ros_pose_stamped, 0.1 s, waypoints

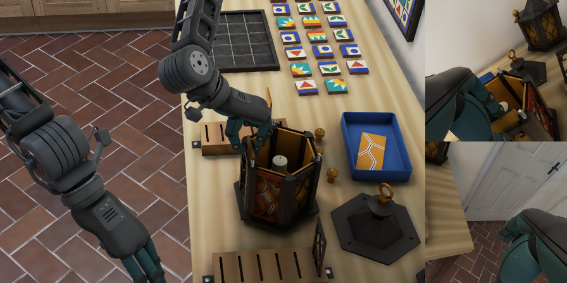R 265 -259 1005, 1 0 -100, 98 17 1, 96, tips 15 -12 123, 21 106 124, 4 106 125, -13 107 122. L 181 85 976, 9 8 -99, -55 -82 -11, 12, tips 14 -23 124, 24 -51 126, 6 -51 126, -10 -43 56. Base. Camera 733 -499 1752, -55 47 -69, 65 76 0
right_pose: {position: {x: 0.2652, y: -0.2593, z: 1.0053}, orientation: {x: 0.643, y: 0.766, z: 0.004, w: 0.002}}
right_gripper: {position: 0.0960}
right_thumb: {thumb_x: 0.0149, thumb_y: -0.0120, thumb_z: 0.1231}
right_index: {index_x: 0.0211, index_y: 0.1057, index_z: 0.1242}
right_middle: {middle_x: 0.0039, middle_y: 0.1063, middle_z: 0.1253}
right_ring: {ring_x: -0.0125, ring_y: 0.1067, ring_z: 0.1216}
left_pose: {position: {x: 0.1809, y: 0.0849, z: 0.9761}, orientation: {x: -0.955, y: 0.292, z: -0.031, w: 0.050}}
left_gripper: {position: 0.0125}
left_thumb: {thumb_x: 0.0142, thumb_y: -0.0232, thumb_z: 0.1239}
left_index: {index_x: 0.0245, index_y: -0.0506, index_z: 0.1259}
left_middle: {middle_x: 0.0063, middle_y: -0.0508, middle_z: 0.1257}
left_ring: {ring_x: -0.0098, ring_y: -0.0433, ring_z: 0.0559}
base: {forward: 0.0000, left: 0.0000, turn_left: 0.000}

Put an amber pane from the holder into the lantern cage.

right_pose: {position: {x: 0.2647, y: -0.2596, z: 1.0051}, orientation: {x: 0.643, y: 0.766, z: 0.004, w: 0.002}}
left_pose: {position: {x: 0.1796, y: 0.0834, z: 0.9581}, orientation: {x: -0.955, y: 0.293, z: -0.028, w: 0.050}}
left_gripper: {position: 0.0110}
left_thumb: {thumb_x: 0.0143, thumb_y: -0.0233, thumb_z: 0.1239}
left_index: {index_x: 0.0239, index_y: -0.0488, index_z: 0.1254}
left_middle: {middle_x: 0.0060, middle_y: -0.0487, middle_z: 0.1253}
left_ring: {ring_x: -0.0098, ring_y: -0.0434, ring_z: 0.0559}
base: {forward: 0.0001, left: 0.0001, turn_left: -0.001}
